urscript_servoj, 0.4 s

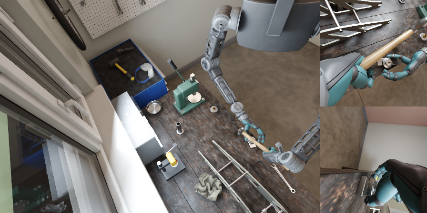R joints -1 14 -49 81 -70 2 11, 424 57 26, 86 14 -49, -12 99 8, 66, tips 17 15 125, 21 87 125, 4 106 126, -13 107 121. L joints 53 19 -69 49 83 -87 -7, 479 149 111, -81 12 -57, -41 58 71, 0, tips 7 -66 107, 13 -31 93, 5 -51 68, -10 -37 60. Torso joints 664. Base. Camera 968 -103 1243, -43 -35 -83, -36 91 -20
servoj([-0.0172, 0.2443, -0.8562, 1.4105, -1.2181, 0.0354, 0.1858]) # right
rq_move(80) # right
set_thumb([0.017, 0.015, 0.125]) # right
set_index([0.021, 0.087, 0.125]) # right
set_middle([0.004, 0.106, 0.126]) # right
set_ring([-0.013, 0.107, 0.121]) # right
servoj([0.9184, 0.3381, -1.2130, 0.8474, 1.4567, -1.5235, -0.1202]) # left
rq_move(255) # left
set_thumb([0.007, -0.066, 0.107]) # left
set_index([0.013, -0.031, 0.093]) # left
set_middle([0.005, -0.051, 0.068]) # left
set_ring([-0.010, -0.037, 0.060]) # left
set_torso([0.664])
set_base([0.000, 0.000, 0.0000])

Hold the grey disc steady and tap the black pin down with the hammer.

servoj([-0.0171, 0.2446, -0.8568, 1.4103, -1.2172, 0.0345, 0.1855]) # right
rq_move(98) # right
set_thumb([0.018, 0.023, 0.125]) # right
set_index([0.021, 0.080, 0.125]) # right
servoj([0.9149, 0.3424, -1.2035, 0.8464, 1.4686, -1.5218, -0.1348]) # left
set_thumb([0.016, -0.081, 0.094]) # left
set_index([0.009, -0.028, 0.084]) # left
set_middle([0.005, -0.051, 0.063]) # left
set_ring([-0.010, -0.038, 0.054]) # left
set_base([0.000, 0.000, 0.0001])
